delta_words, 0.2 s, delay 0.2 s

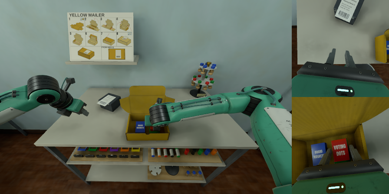R 51 456 371, -1 87 50, 100 0 1, 60. L -319 348 355, 1 90 43, 98 8 -19, 32. Base. Head 0 35. Camera 1299, 0 58 82, 100 0 0

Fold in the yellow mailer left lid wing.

R up 39 near 9 tipaway 0 open 7 E499500
